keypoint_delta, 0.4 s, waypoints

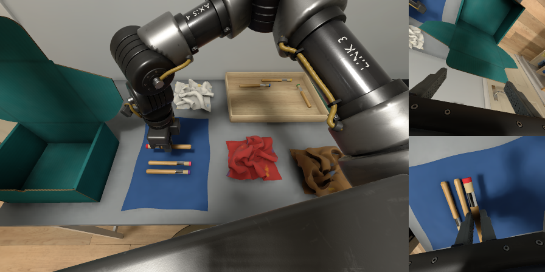R -110 442 274, 0 100 0, 2 0 100, 14. L -379 47 267, -22 91 36, -96 -13 -26, 110. Base. Head -14 55. Camera 513, 0 82 57, 100 0 0

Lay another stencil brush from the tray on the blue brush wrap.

R499540498499500505498500496 L500500500 B500500500
